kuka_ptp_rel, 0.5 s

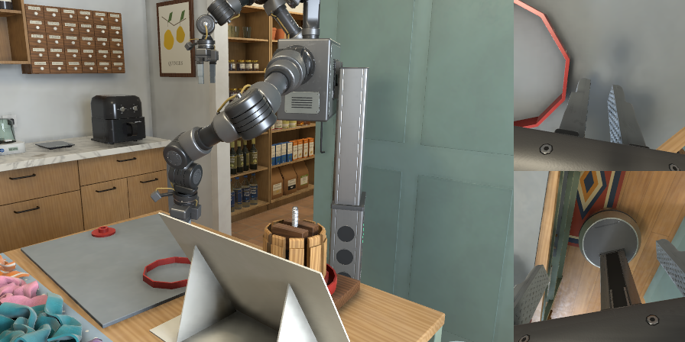R joints 148 -5 -132 101 -31 50 -160, 447 -9 522, 0 0 -100, 0 -100 0, 110. L joints -2 74 -27 101 -55 -15 100, 320 522 75, 12 -13 -98, 4 -99 14, 20. Torso joints 908. Base. Camera -219 1647 563, 26 -94 -22, -96 -27 0

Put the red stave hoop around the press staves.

R: PTP_REL {A1 0.06, A2 -0.19, A3 0.17, A4 -0.07, A5 -0.04, A6 0.07, A7 0.19}
L: PTP_REL {A1 5.47, A2 -0.31, A3 -1.29, A4 -2.51, A5 -10.04, A6 -3.87, A7 2.88}
